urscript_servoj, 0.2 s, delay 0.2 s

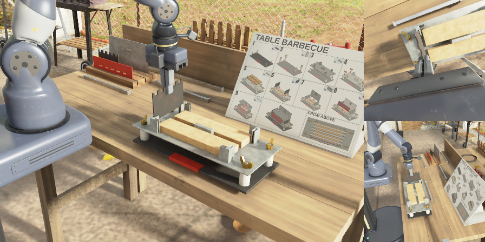R joints 37 21 110 3 46 -39, 345 -205 174, 7 0 -100, 0 -100 0, 3. Torso joints 533. Base. Camera -414 -871 582, 70 56 -45, 63 -77 2
servoj([0.6495, 0.3675, 1.9115, 0.0569, 0.8070, -0.6868])
rq_move(248)
set_torso([0.533])
set_base([0.000, 0.000, 0.0000])

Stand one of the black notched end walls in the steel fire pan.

servoj([0.6152, 0.4547, 1.8780, 0.0014, 0.8069, -0.6148])
rq_move(255)
set_base([0.000, 0.000, -0.0002])
